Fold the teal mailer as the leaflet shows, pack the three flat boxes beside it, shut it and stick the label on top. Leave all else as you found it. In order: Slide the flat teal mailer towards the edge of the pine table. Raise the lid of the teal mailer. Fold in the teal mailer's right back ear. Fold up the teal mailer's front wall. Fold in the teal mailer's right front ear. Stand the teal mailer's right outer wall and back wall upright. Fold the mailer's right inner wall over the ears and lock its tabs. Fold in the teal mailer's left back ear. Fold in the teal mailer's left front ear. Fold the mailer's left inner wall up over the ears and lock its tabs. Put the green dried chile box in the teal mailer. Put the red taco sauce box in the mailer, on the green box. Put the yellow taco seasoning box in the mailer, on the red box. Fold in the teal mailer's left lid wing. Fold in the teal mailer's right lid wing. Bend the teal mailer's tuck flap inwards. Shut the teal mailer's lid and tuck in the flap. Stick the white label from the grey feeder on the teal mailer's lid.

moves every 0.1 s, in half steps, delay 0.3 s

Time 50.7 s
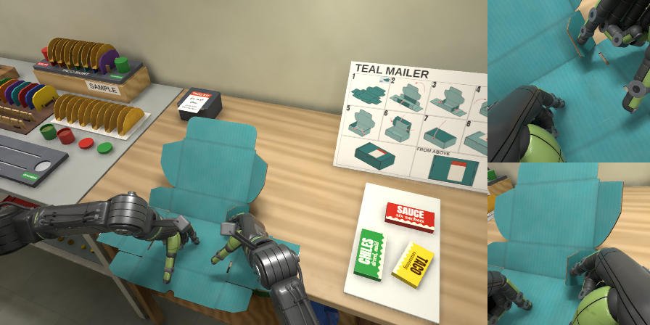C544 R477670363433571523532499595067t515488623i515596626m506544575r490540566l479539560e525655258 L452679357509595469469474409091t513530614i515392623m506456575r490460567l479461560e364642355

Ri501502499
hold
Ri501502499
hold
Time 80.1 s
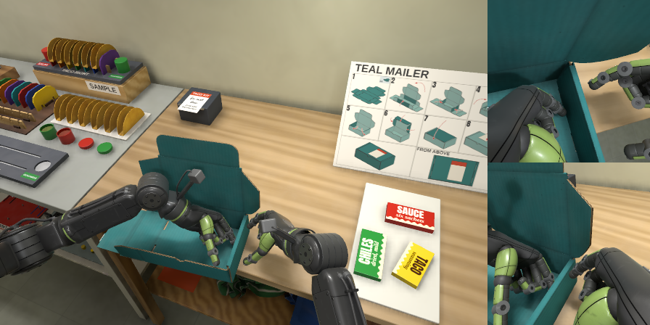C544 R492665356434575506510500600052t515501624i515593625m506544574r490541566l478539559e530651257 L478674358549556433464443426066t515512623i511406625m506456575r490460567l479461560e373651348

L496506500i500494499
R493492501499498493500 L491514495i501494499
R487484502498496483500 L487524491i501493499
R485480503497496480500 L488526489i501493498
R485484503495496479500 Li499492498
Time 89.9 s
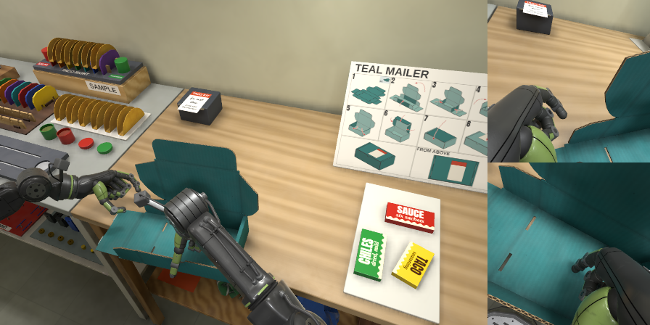C544 R453676356469590468526540588071t515488623i515603624m506544574r490541566l478539559e511647296 L415668395571565474473491404039t515491616i515416617m506456575r490460566l478461559e316640334

Ri502498501 L507500440508500507500
Ri502497502 L511496438508502507500
L524498443508502507500i500501500
Ri502496501 L540500451512502507500
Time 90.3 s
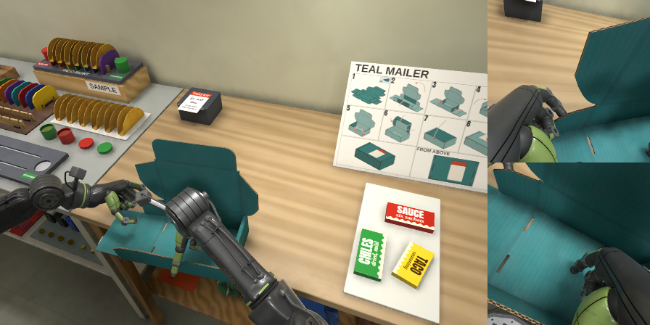C544 R454676357469590468526540588069t515488623i516600624m506544574r490541566l478539559e511647296 L422672387568568473474487404040t515491616i515415617m506456575r490460566l478461559e319643334

Ri502496501 L549504463520502504500i500502500
L552508476527500501500i500503500
Ri502495501 L550508488533500497500
L548510499534500496500e539542482
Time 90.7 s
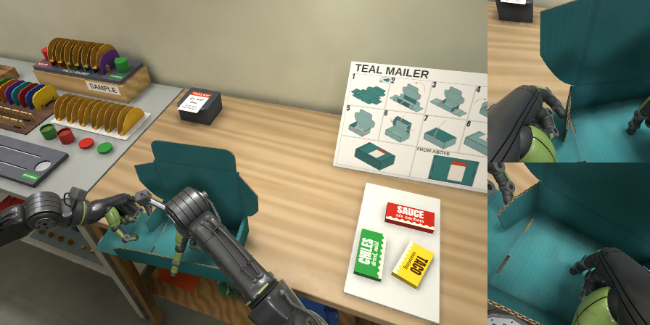C544 R454676357469590469527540588069t515488623i516599625m506544574r490541566l478539559e511647296 L426672375564573478474493404041t515491616i515414617m506456575r490460566l478461559e319646332

L546510511531500497500e541538483
Ri502494502 L541510517529498497500e541536483
Ri501493502 L533508523527498496500i500499500
L522506519519500499500
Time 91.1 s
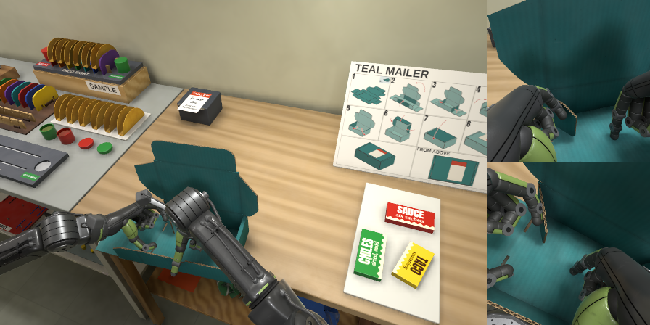C544 R454676357469590469526540588069t515487623i516599625m506544574r490541566l478539559e511646296 L437674373565576495474515405039t515491616i515417617m506456575r490460566l478460559e328656328

Li500498500
Li501497500
L501500503500500500500i501496500
hold
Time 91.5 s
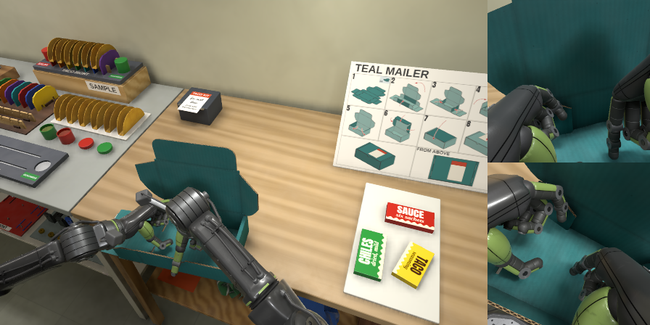C544 R454676357469590469526540588068t515487623i516598626m506544574r490541566l478539559e511646296 L444676377566575509475533409038t515491616i515418617m506456575r490460566l478461559e335663325

Li500495500
hold
Li500495500
Li500494500
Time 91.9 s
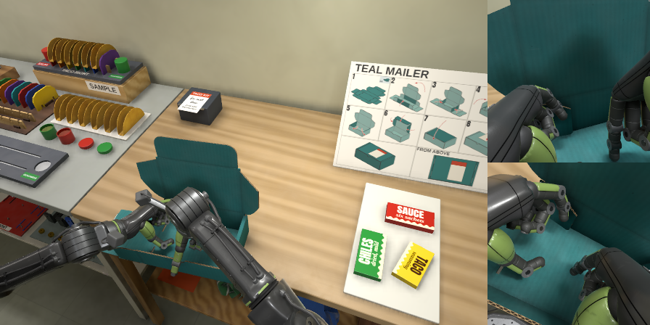C544 R454676357469590469526540588069t515487623i516599626m506544574r490541566l478539559e511646296 L445676378566574510475534409039t515491616i515418617m506456575r490460566l478460559e336663325

L499492502497500501500
L494472499490500501500
L490454497484500505500i500495500
L488446493476500507500
L478450490473502508500i500501500
L451460485482508504500i500503500
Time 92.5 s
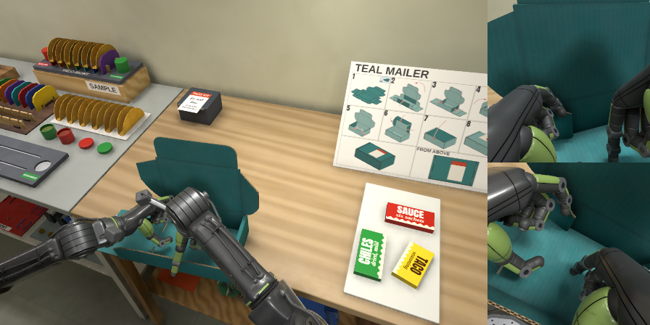C544 R454676357469590469526540588068t515487623i516598626m506544574r490541566l478539559e511646296 L444672377566575507475530408041t515491616i515413617m506456575r490460566l478461559e335662326

L426476481495512497500i500504500
Ri501494501 L414488474502512492500
L415496468506510489500
L424510459507510490500
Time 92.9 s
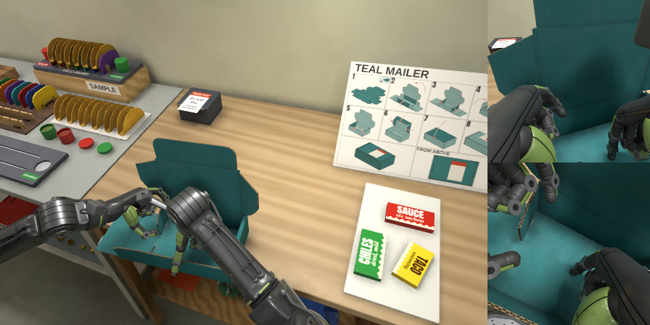C544 R454676357469590469526540588068t515487623i516597626m506544574r490541566l478539559e511646296 L436663374563577494471516405041t515491616i515414617m506456575r490460566l478460559e331654334

L441522461507508490500
L474536486507504495500
L502538517507502499500
L519522540510500499500e524524515
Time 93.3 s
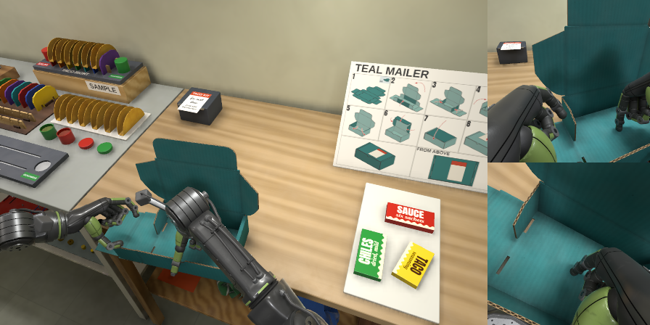C544 R454676357469590469526540588068t515487623i515598625m506544574r490541566l478539559e511646296 L419664367567573492466522409040t515491616i515416617m506456575r490460566l478461559e308640323

L528504549516498500500
L540494544519498499500
L549492531519498499500
L557490517518496501500
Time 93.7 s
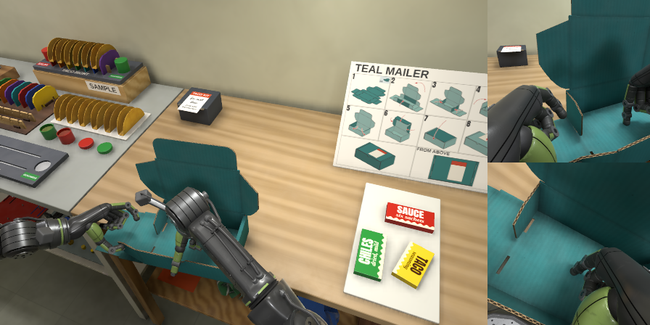C544 R454676357469590469526540588069t515487623i515598625m506544574r490541566l478539559e511646296 L419669372569572497465529411040t515491616i515416617m506456575r490460566l478460559e307641320

L563494502512496502500
L561498488503496506500
L554502475494496511500
L544504469483498514500
